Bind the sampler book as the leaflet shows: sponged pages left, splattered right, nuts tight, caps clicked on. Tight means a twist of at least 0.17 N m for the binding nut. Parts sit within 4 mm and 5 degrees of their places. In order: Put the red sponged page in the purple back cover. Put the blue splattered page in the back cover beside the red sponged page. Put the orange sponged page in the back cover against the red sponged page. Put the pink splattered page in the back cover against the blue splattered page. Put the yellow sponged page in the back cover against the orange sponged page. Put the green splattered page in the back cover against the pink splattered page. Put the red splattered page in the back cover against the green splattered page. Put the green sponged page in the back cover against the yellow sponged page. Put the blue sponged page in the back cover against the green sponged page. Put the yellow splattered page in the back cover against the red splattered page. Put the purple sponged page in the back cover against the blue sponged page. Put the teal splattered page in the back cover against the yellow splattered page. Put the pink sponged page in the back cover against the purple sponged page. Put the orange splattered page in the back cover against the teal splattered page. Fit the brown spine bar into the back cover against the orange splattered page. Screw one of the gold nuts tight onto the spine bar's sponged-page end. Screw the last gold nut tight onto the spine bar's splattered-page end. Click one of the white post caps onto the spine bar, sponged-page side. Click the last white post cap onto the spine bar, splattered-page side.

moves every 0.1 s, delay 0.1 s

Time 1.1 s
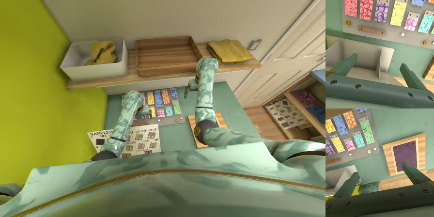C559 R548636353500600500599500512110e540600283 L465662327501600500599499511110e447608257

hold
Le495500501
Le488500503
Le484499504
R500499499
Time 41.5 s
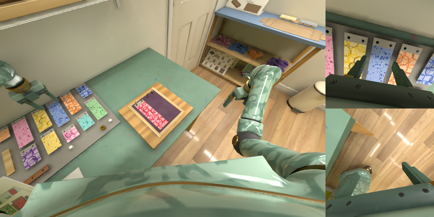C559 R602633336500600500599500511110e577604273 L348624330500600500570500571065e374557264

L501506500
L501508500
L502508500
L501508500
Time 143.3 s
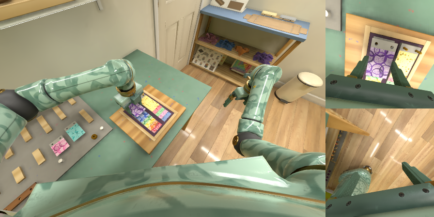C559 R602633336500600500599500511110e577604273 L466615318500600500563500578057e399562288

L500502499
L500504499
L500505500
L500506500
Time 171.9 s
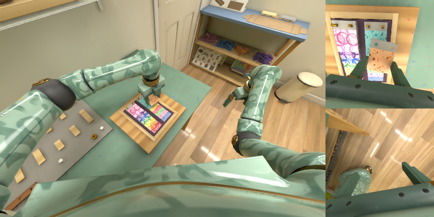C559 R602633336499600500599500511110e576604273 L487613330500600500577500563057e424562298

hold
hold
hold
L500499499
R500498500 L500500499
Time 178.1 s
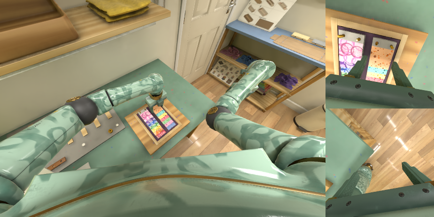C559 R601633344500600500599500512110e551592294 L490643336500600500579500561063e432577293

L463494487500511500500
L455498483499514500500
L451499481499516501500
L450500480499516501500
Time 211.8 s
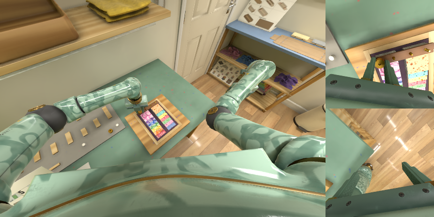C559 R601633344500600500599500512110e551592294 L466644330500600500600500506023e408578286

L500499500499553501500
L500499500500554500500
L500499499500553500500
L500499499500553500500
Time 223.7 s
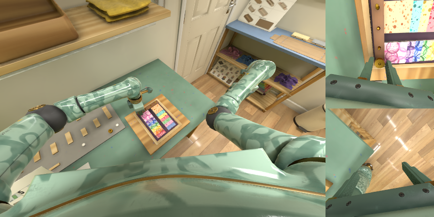C559 R601633344500600500599500512110e551592294 L466644330500600500548500412031e409578286

L500500500501448500500
L500499500500448500500
L500499499500447499500
L500500500501447500500
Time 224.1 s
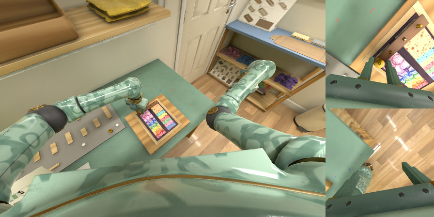C559 R601633344500600500599500512110e551592294 L466644330500600500596500474031e409578286

L500500500500447500500
L500499499500448500500
L500499499501447500500
L500500500501448500500
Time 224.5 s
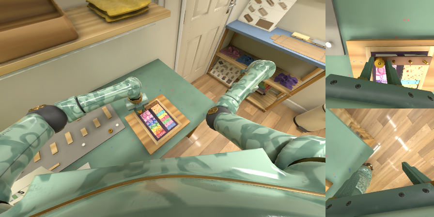C559 R601633344500600500599500512110e551592294 L466644330500600500586500551031e409578286

L500500500500465499500
L500499499500487499500
hold
hold
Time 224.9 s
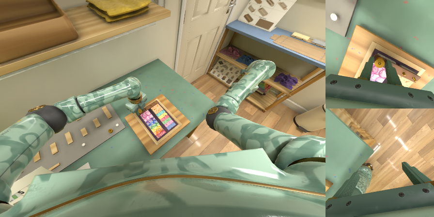C559 R601633344500600500599500512110e551592294 L466644330500600500558500582031e409578286

L500500500500500500469
hold
L500500500
hold
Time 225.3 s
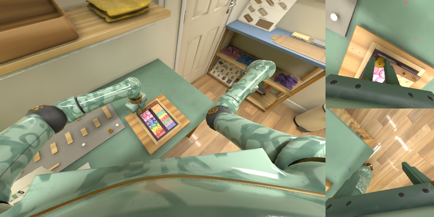C559 R601633344500600500599500512110e551592294 L466644330500600500558500582024e408578286

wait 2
L500501500500502500500
L500501500500518500500
L500501500500539500500
L500500500500551500500
L500500500500553501500
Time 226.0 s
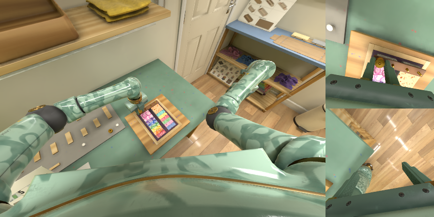C559 R601633344500600500599500512110e551592294 L466644330500600500579500562024e408578286

L500500500500553501500
L500500500499552500500
L500500500499553500500
L500500500500553500500
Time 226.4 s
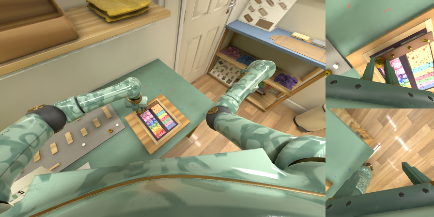C559 R601633344500600500599500512110e551592294 L466644330500600500599500486024e408578286

L500500500500553500500
L501500500500553500500
L501500500500553500500
L501500500500553500500
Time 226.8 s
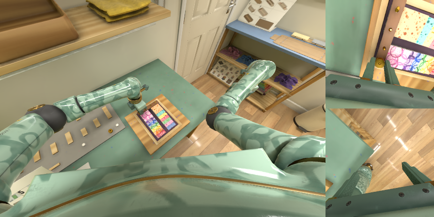C559 R601633344500600500599500512110e551592294 L466644330500600500558500419024e408577286

L501500500500553500500
L501500500500554500500
L501500499500553500500
L500500499500552500500
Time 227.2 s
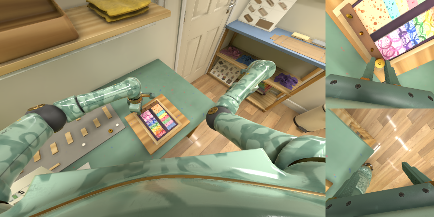C559 R601633344500600500599500512110e551592294 L466644330500600500481500402024e408577286

L501500499499553500500
L501500499499553500500
L501500499500553500500
L500500499500553500500
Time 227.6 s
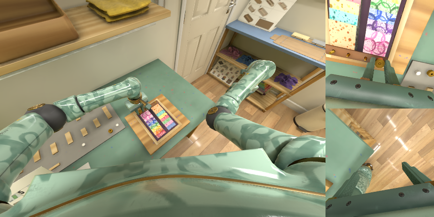C559 R601633344500600500599500512110e551592294 L466644330500600500416500445024e408577286

L500500499500553500500
L500500499500553500500
L500500499499553500500
L500500499499553500500
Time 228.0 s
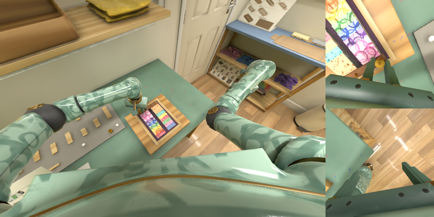C559 R601633344500600500599500512110e551592294 L466644330500600500403500522024e408577286

L500500500500553500500
L500500500500552500500
L500500500500534500500
L500500500500513500500
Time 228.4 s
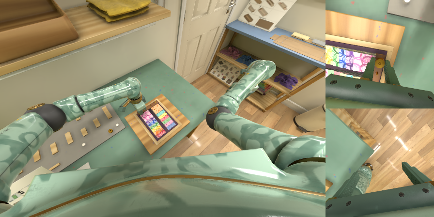C559 R601633344500600500599500512110e551592294 L466644330500600500448500586024e408577287

hold
hold
L500500499500500500510
L500500499500500500507
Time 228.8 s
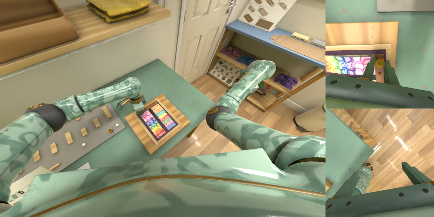C559 R601633344500600500599500512110e551592294 L466644330500600500459500591024e408577287

hold
L500499500
L500499500500492500500
L500499500500471500500
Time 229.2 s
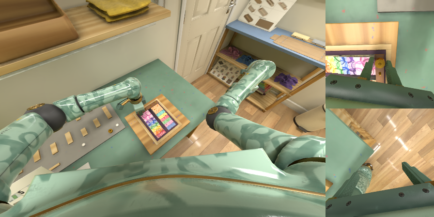C559 R601633344500600500599500512110e551592294 L466644330500600500457500590031e408577287

L500500500500454500500
L500500500501448500500
L500499499501447500500
L500499499500447500500
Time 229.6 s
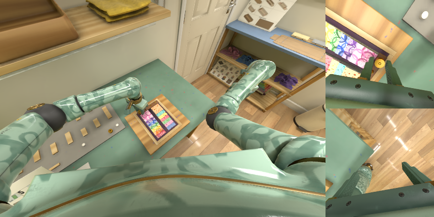C559 R601633344500600500599500512110e551592294 L466644330500600500415500553031e408577287

L500500500500447500500
L500500500500447500500
L500500499500447500500
L500499499500447500500
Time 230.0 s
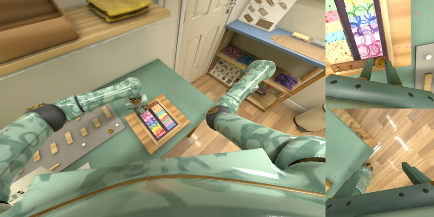C559 R601633344500600500599500512110e551592294 L466644330500600500406500465031e408577287

L500499500501448500500e501503498
L500500500501448500500
L500500499500447500500
L500499500500447500500
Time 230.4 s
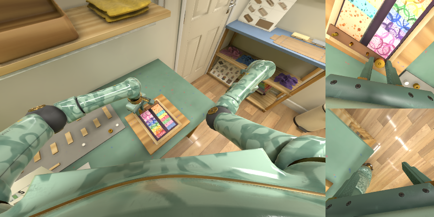C559 R601633344500600500599500512110e551592294 L466645330500600500460500409031e408578286

L501499500500447500500
L500500500500447500500
L500500500500448500500
L500499499501447500500
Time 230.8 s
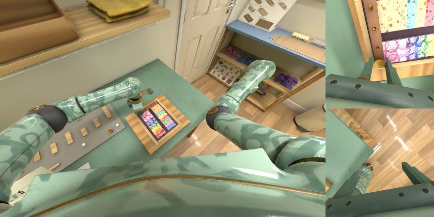C559 R601633344500600500599500512110e551593294 L466645330500600500539500408031e409578286

L500499499501447500500
L500500499500448500500
L500500500500447500500
L500499500500448500500
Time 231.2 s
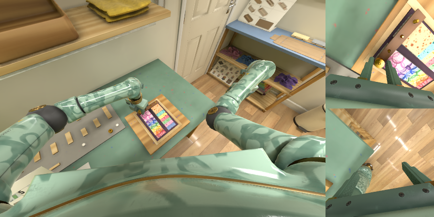C559 R601633344500600500599500512110e551593294 L466645330500600500589500455031e409578286

L500499500501448499500
L500500500501447500500
L500500499500447500500
L500499499500448500500
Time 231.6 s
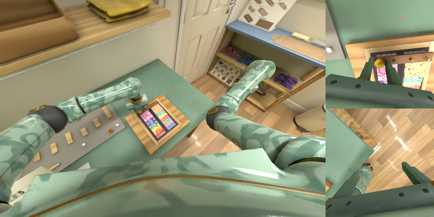C559 R601633344500600500599500512110e551593294 L466645330500600500591500542031e409578286

L500499499501455500500
L500500500501476500500
hold
hold
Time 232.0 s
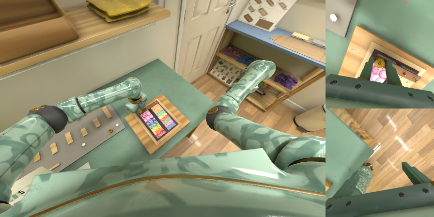C559 R601633344500600500599500512110e551593294 L466645330500600500558500581031e409578286

L500499499500501500469
hold
L500500499
L500500500
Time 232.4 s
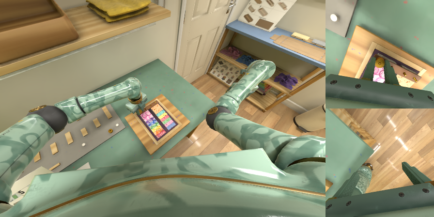C559 R601633344500600500599500512110e551592294 L466645330500600500559500581023e409578286

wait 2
L500500500500501500500
L500500500500518500500
L500500500500541500500
L500500500499553500500
L500500500499554500500
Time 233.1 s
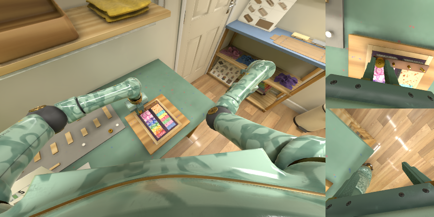C559 R601633344500600500599500512110e551593294 L466645330500600500586500551023e409578286

L500500500499554500500
L500500500500555500500
L500500500500555500500
L501500500500555500500
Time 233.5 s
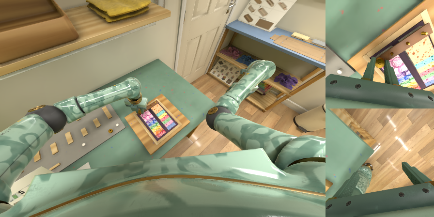C559 R601633344500600500599500512110e551593294 L466645330500600500598500481023e408578286

L501500500500555501500
L501500500499554501500
L501500500499555500500
L501500500500555500500
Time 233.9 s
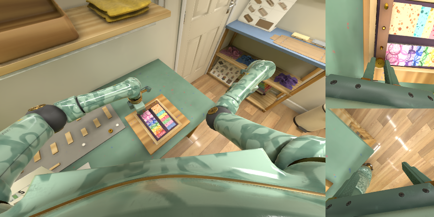C559 R601633344500600500599500512110e551593294 L466645330500600500542500409023e409578286

L501500500500555500500
L501500500500555500500
L501500500500555500500
L501500499499555500500
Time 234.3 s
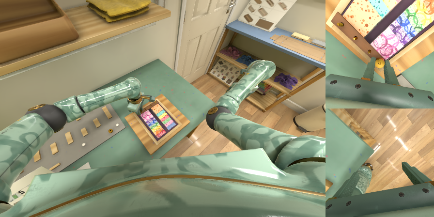C559 R601633344500600500599500512110e551593294 L466645330500600500461500408023e409577286

L501500499499555500500
L501500499499554500500
L500500499500555500500
L500500499500555500500
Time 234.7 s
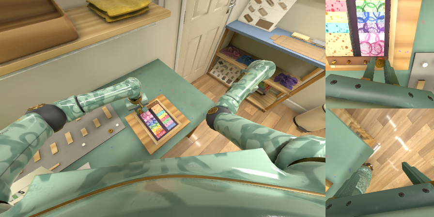C559 R601633344500600500599500512110e551593294 L466645330500600500409500458023e409577286

L500500499499555500500
L500500499499555500500
L500500499500549500500
L500500499500539500500
